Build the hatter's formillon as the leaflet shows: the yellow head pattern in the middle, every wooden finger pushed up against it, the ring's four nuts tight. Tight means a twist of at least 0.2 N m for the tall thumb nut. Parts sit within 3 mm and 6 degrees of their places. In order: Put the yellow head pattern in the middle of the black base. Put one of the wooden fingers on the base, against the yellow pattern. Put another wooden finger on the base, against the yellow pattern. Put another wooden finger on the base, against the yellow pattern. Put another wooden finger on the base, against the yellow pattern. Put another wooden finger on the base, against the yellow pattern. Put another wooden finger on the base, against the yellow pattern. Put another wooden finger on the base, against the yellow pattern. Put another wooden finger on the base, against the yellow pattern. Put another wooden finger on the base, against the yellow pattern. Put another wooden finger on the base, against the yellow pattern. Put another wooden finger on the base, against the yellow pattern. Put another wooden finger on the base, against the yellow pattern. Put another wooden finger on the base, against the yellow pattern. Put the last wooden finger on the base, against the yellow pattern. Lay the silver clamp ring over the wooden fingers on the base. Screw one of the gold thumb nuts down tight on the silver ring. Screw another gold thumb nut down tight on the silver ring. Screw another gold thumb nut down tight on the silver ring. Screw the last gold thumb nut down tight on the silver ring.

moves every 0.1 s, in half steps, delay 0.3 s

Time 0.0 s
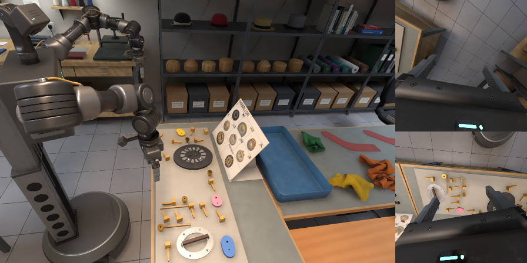C538 R469652387500600500454500589110e431562344 L412656605500600500455500589110e352572601

hold
B500500494
B500500480
R500500498 B500500466
L503498495 B500500463
B500500472
B502500487
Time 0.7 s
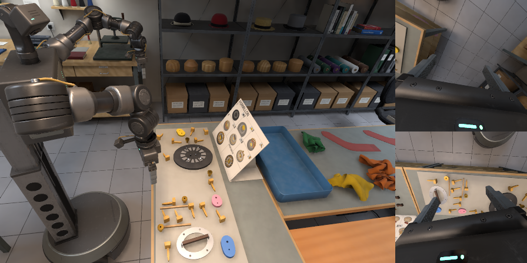C538 R465652381500600500459500591110e425562339 L420657601500600500459500591110e360572599

L495502505 B512500493
B526500488
B541499479
L516506499 B551499472
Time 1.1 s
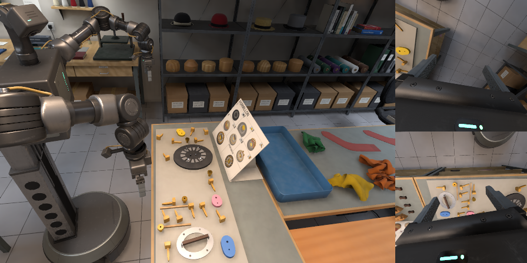C538 R462652372500600500465500593110e420562334 L429656595501600500464500593110e370572598

B556499470
B556498470
B553498470
B545499476
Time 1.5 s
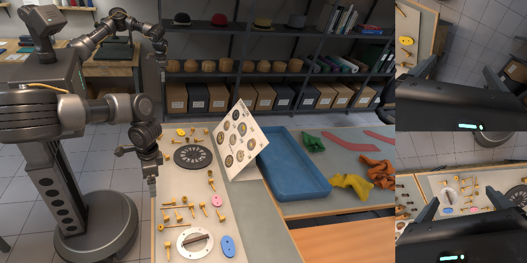C538 R477653370500600500472500596110e430562334 L461657595500600500472500596110e400572601

B532499485
L495498502 B517500492
hold
hold
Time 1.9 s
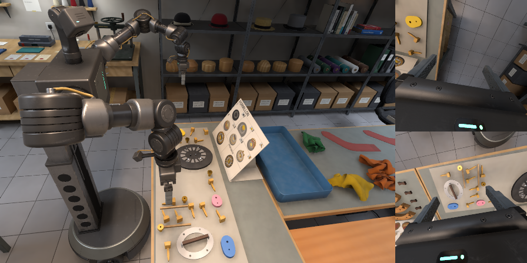C538 R488653366500600500479500598110e439562334 L489657591500600500479500598110e429572602

hold
hold
hold
hold
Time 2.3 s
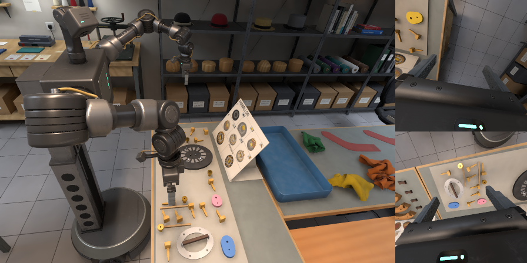C538 R487652366500600500479500598110e440562334 L489656591501600500479500598110e431572602

R500500500
hold
hold
hold
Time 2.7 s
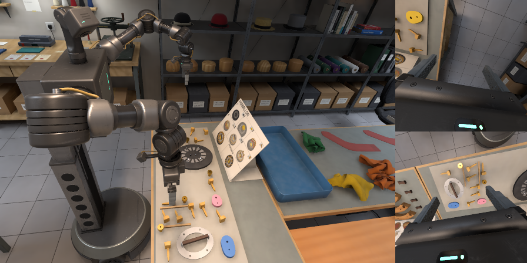C538 R489653366500600500479500598110e440562334 L490656591500600500479500598110e431572602

R503502501 L503502501
R502512499e500512500 L502512499e500512500
R500528500e500528500 L500528500e500528500
R498542501e500542500 L498542501e500540500
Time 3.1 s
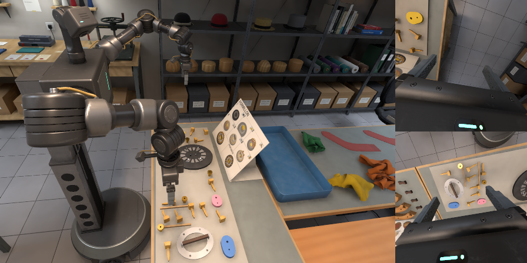C538 R488653366500600500479500598110e440562334 L490656591500600500479500598110e431572602

R500546500e500544500 L500546500e500546500
R500544500e500544500 L500544500e500544500
R500532500e498536501 L500534500e500536500
R498516501e498520501 L500516500e500520500
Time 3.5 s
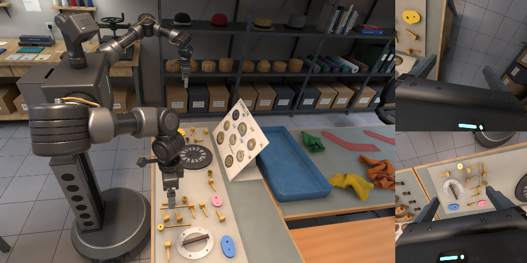C538 R488661366500600500479500598110e440570334 L490665591500600500479500598110e431580602

hold
hold
hold
L500502500
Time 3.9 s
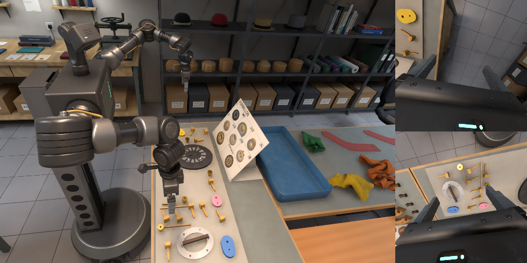C538 R488665366500600500479500598110e440574334 L490669591500600500479500598110e431585602

hold
hold
R498500496
R497502493502502499500
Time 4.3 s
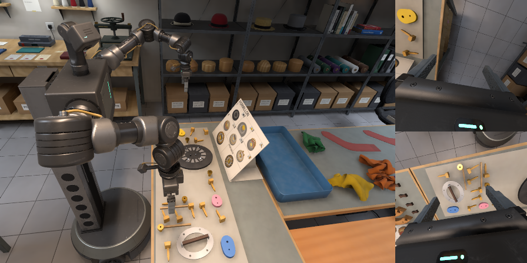C538 R488665366500600500479500598110e440574334 L490669591500600500479500598110e431585602

R495502489502504499500
R492504486504506498500e482508489
R488506483504508500500e477510484
R487506482506508499500e476516480
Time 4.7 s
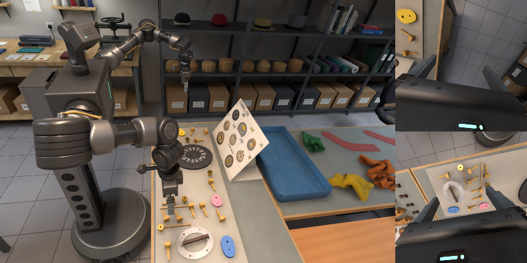C538 R488665364500600501481499598110e438576332 L490669591500600500479500598110e431585602

R487508482506508499500e472518478
R485514482508508498500e471524476
R482516484508508498500e469528475
R481520487511508499500e469534475
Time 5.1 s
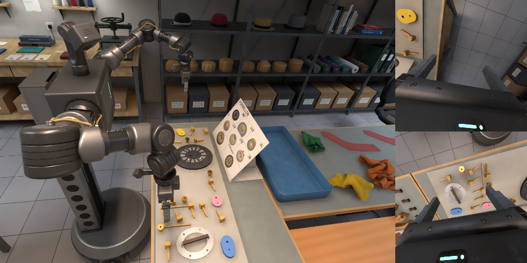C538 R485667360501600506487494599110e433579328 L490669591500600500479500598110e431585602

R481524491512508501500
R482528495513508500500
R483532501513508500500
R484536509516506501500e480556476
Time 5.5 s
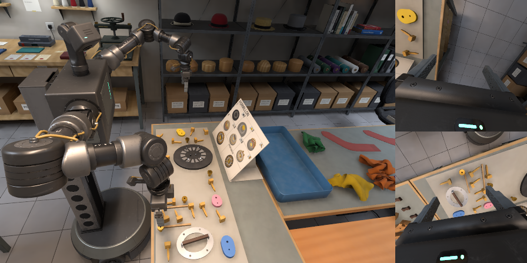C538 R481671358502599513492487599110e426586323 L490669591500600500479500598110e431585602

R486538517516502501500e488562479
R488540527516500501500e491564480
R492540535518498501500e499566487
R496538544519496502500e506568489
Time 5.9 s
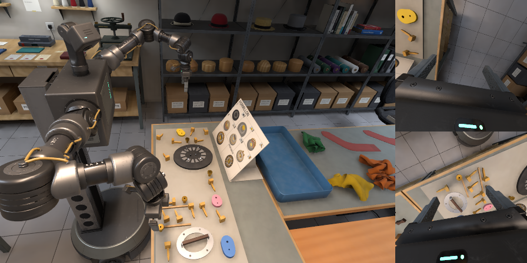C538 R478679360502597524497476597110e422598317 L490669591500600500479500598110e431585602

R499538551517492503500e519568494
R502536558516488501500e529564500
R505530564516486501500e535558504
R508524567513484500500
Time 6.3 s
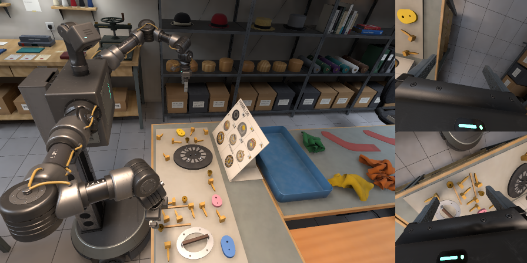C538 R477687369500593537494463593110e423612315 L490669591500600500479500598110e431585602

R508520567511482499500
R510516570509480500500e554540517
R511512568506478499500e561526523
R513506562504476498500e563514526
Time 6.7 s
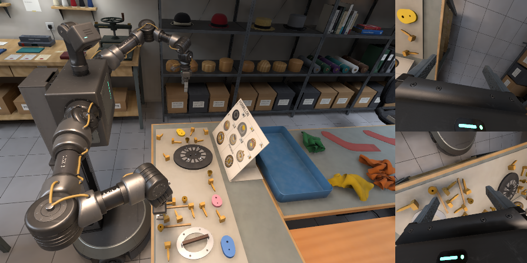C538 R478693383494589546483454587110e432624317 L490669591500600500479500598110e431585602

R511502557501476497500e565502527
R511496552497476497500e563496533
R514494544493478494500e563482533
R514494535491478495500e558474535
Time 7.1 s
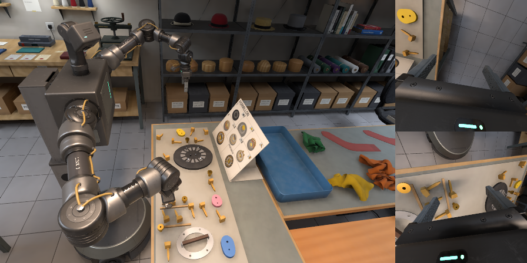C538 R481695397487587547468451581110e445628323 L490669591500600500479500598110e431585602

R518490525489480494500e555468534
R520490515487486495500e547462531
R522490505484490494500e540458530
R524490496483494492500e531454530
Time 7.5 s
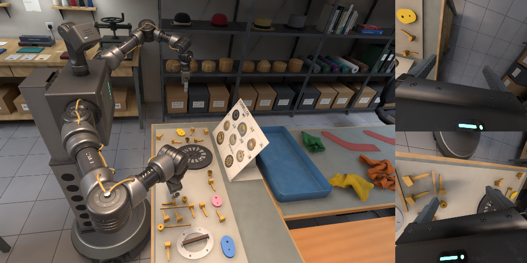C538 R485693405483591537452459578110e458623330 L490669591500600500479500598110e431585602

R527490488481498493500e527452525
R528488480481502491500e521448526
R529488476481504491500e515448524
R530486473481506491500e512454521
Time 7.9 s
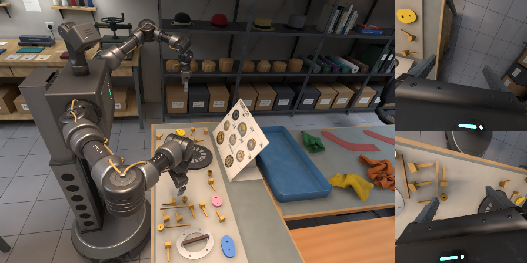C538 R490691403486596524448472581110e465613336 L490669591500600500479500598110e431585602

R529484471481506493500e511458519
R526484471483506492500e506458517
R523484470486506493500e502464514
R521484473488506492500e499466512
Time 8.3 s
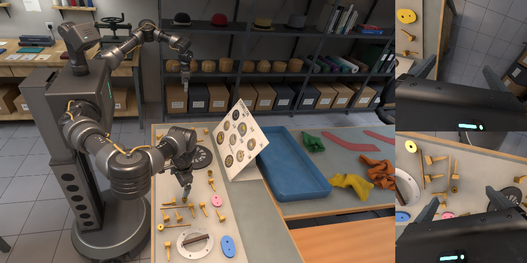C538 R496688398492599513450485585110e468603341 L490669591500600500479500598110e431585602

R516486477489506494500e501472511
R513488481491506495500e500476509
R510490484494504496500e498482505
R508494488494502496500e500490504
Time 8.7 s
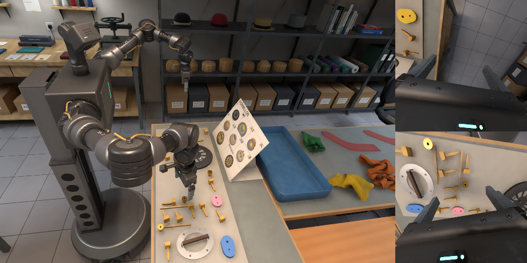C538 R500685392498600504453496588110e468596343 L490669591500600500479500598110e431585602

R504496494e498492501
hold
hold
R497514493500500500460 L500508485500508500460
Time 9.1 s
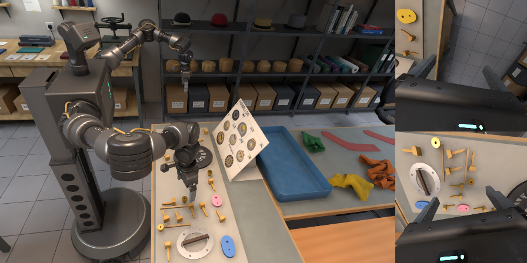C538 R502684390500600500455500589110e468593344 L490669591500600500479500598110e431585602

R493532484500500500460 L499520465500520500460
R488560468501500502460 L499536439500536500460
R485582456500500500460e490568467 L500550414500548500500
R483592453500500500460e482576460 L500558399500556500463
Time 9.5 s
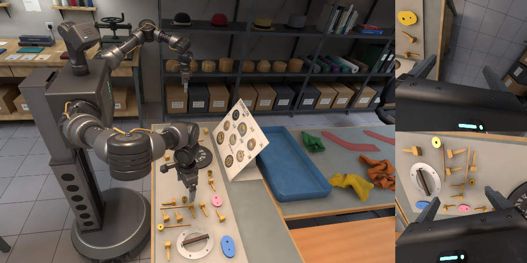C538 R501687388500600500455500589092e467595343 L490671588500600500486500599109e432585602

R483590453500500500461e480572465 L499560393500560500500e548516461
R488570464e482556475 L498560393500560500500e554518454
R492542477e485538482 L498560395498560501500e556524448
R496520491 L498564395498560501500e559530440
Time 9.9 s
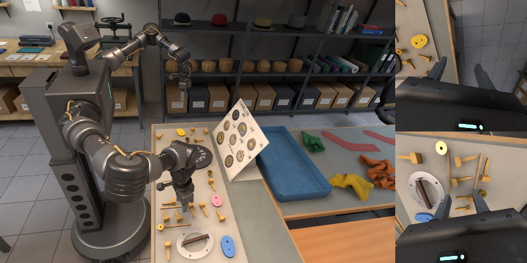C538 R497707378499600500455500589027e464610336 L490685565500600501531499595057e440589596

L499562397499560498500e556530435
L499558397499558498500
L498556404500554500500
L498546428500540500500
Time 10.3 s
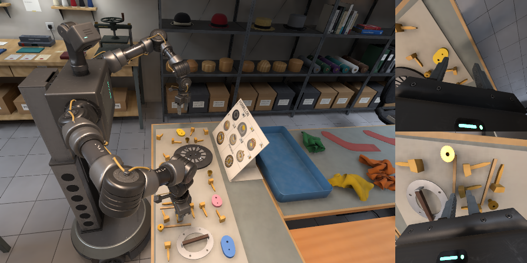C538 R497711376500600500455500589024e463614334 L490696545500600500565500576057e453595583

L500538456498526501500
L500532480
L498526496499504498500
L498514501
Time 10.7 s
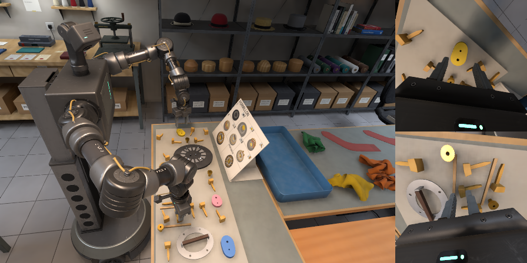C538 R497711376500600500455500589024e463614334 L489707529500600500586500552057e461602571

L500504500
hold
hold
L500524500
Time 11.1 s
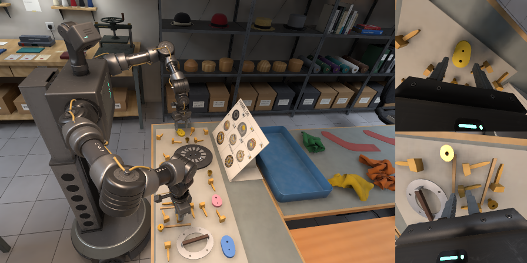C538 R497711376500600500455500589024e463614334 L489710528500600500586500550057e462605570

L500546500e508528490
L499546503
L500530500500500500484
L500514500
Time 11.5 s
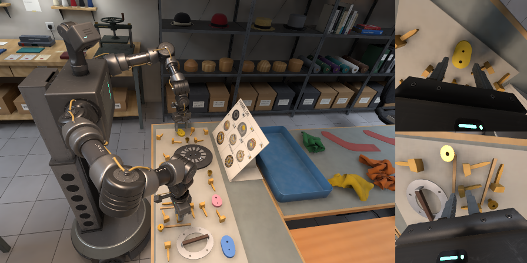C538 R497711376500600500455500589024e463615334 L489715528500600500586500550057e463608569

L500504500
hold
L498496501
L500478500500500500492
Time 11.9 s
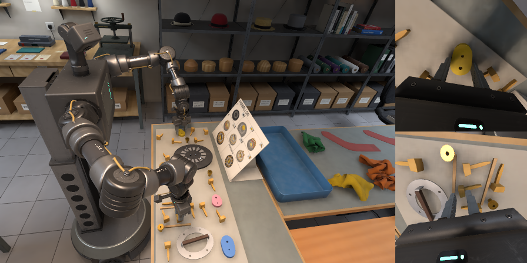C538 R497711376500600500455500589024e463615334 L489719528500600500586500550047e464611568

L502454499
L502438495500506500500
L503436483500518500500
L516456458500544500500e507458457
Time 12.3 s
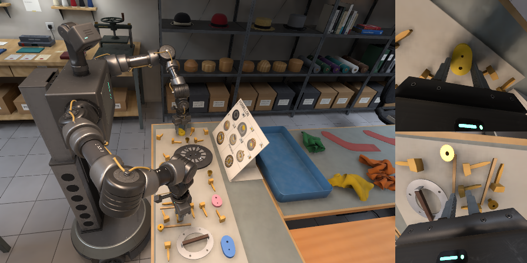C538 R497711376500600500455500589024e463615334 L490713528500600500587500550047e463607569

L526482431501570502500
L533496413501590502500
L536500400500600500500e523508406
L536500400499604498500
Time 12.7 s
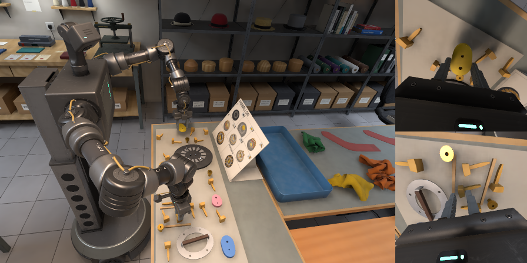C538 R497711376500600500455500589024e463614334 L492705520500600500598500522047e464599561

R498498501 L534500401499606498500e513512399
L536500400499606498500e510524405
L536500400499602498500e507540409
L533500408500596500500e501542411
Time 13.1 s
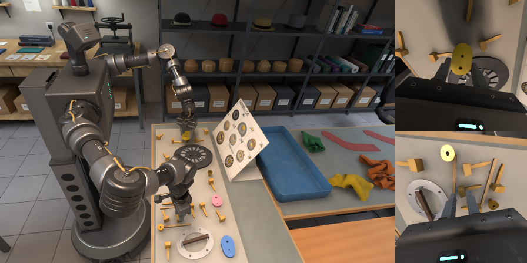C538 R497711376500600500455500589024e463614334 L500705498500600500585500448047e468601539

L527502424500582500500e497536420
L516508449499556498500e496534443
L507518473499530498500e498528472
L505528491499512498500e501534488
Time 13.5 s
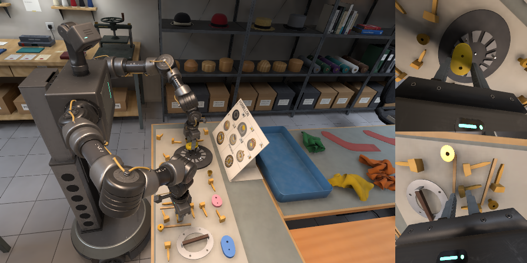C538 R497711376500600500455500589024e463615334 L507706479499600500531500405047e468609520

L503532501
L501522502
hold
L499500498
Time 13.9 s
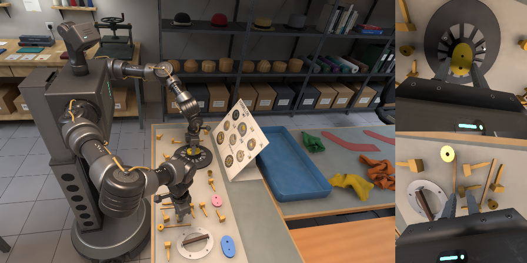C538 R497711376500600500455500589024e463614334 L509712475500600500518500402047e468616516

hold
L498500501500502500500
L501500502500510500500
L501500502500518500500
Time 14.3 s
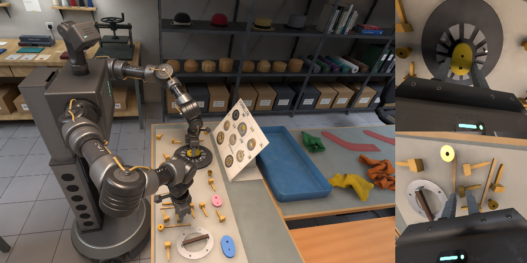C538 R497711376500600500455500589024e463614334 L508712475500600500518500402047e468617516

L500502500500514500500e500506500
L497504499
L498508501
L500510500
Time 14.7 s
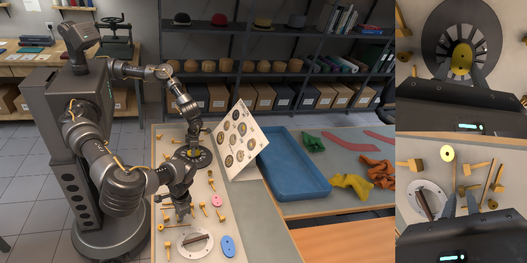C538 R497711376500600500455500589024e463614334 L509712475500600500509500400047e468617516

L500512500
L500514500
L500512500
L500506500
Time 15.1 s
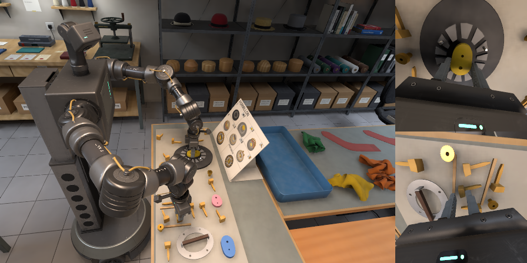C538 R497711376500600500455500589024e463614334 L508714475500600500509500400047e468619515

hold
hold
hold
R500518500
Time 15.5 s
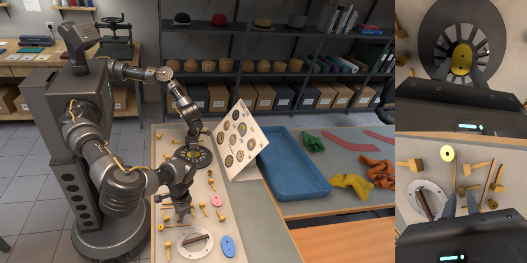C538 R497711376500600500455500589024e463614334 L509716475500600500509500400047e468620515

R501534502
R498534501
R498522501502500499485 L500500500500500500510
R500510500e496514495 L499500498500500500508
R500502500
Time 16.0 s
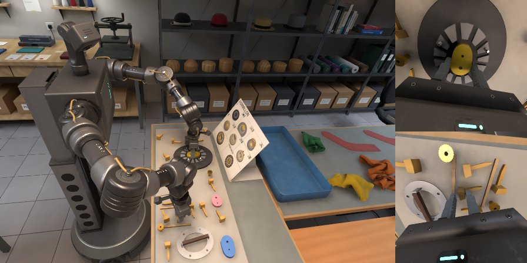C538 R497716376500600500455500589024e464617335 L509716475500600500509500400047e468620515

hold
hold
hold
R500496500498500501494 L499496503
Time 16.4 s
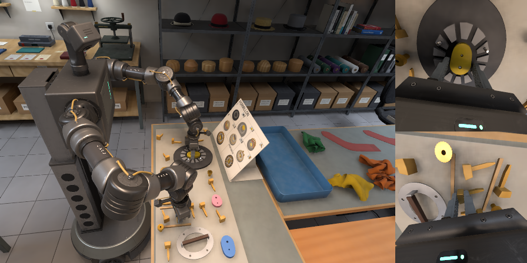C538 R497718376500600501455499589014e463619335 L508716475500600500509500400055e468620515

R500476500 L499478503
R499454503500500500500 L498460501
R501434511500496500500 L496454502
R504430523500490500500 L488460508500502500469
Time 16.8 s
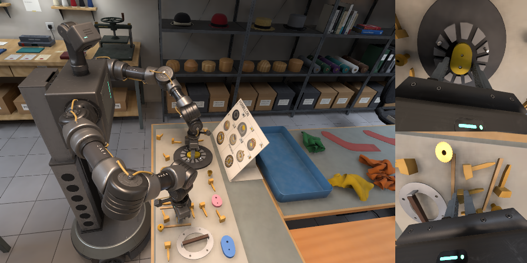C538 R497714376500600500455500589014e463618335 L509713475500600500509500400055e468619515

R514450555500476500500 L467476524500508500500
R525478588500460500500e560474560 L446492540498516501500
R531494611498448501500e581478586 L425500556499520503500
R534496623498444501500e582484597 L410500567501524502500
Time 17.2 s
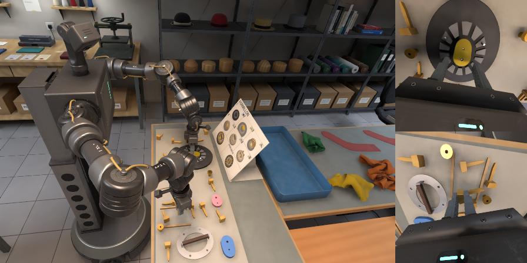C538 R499703384500600500444500583014e465612336 L503706478501600500505500400047e469612521

R532500628500442500500e577488606 L399500568500526500500
R531500626502442499500e567490612 L396502567501526502500
R534498627502442499500e559492614 L399498568501524502500
R533498626502442499500e549492616 L402500569501524502500
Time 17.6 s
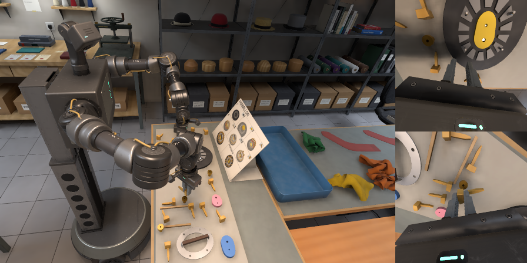C538 R505703407499600499418500557014e482609357 L487706490501600500489500401024e469608541

R533500626500442500500 L405502566499524503500
R533500626500442500500 L411502560499522503500
R533500626502442499500 L431506547501518502500
R535500625501442497500 L455514532501512502500
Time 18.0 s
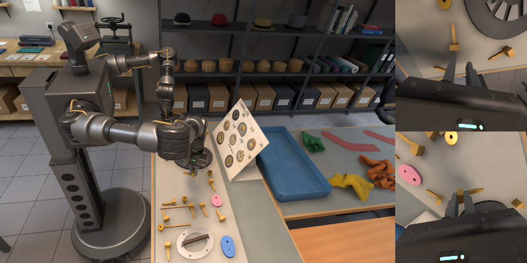C538 R512702434499600500401499517014e493607383 L466706504501600500471500404024e466605557

R534500623501442497500e503498637 L480524514501506502500
R535500625500442500500e491496640 L493528503
R536498627502442499500e480500645 L498518501
R532498624501444497500e470512641
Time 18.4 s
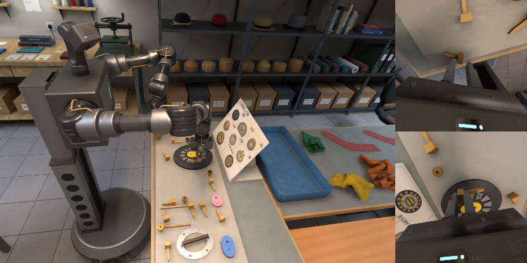C538 R520703461499600500404499473014e496607411 L456709511500600500462500407024e465608563

R529500612501448497500
R526502596501454497500
R521510565501468497500
R511524534500484500500e476542557
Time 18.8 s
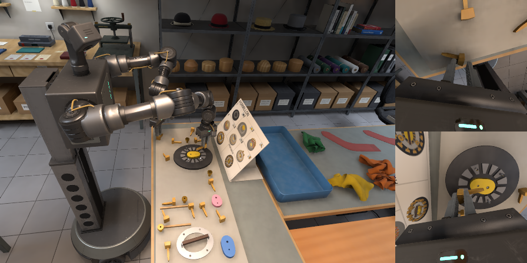C538 R526703488499600500423499436014e490610442 L455711512500600500462500407024e466610562

R505538511500494500500e489548529
R502542499e495538509
R501528497
hold
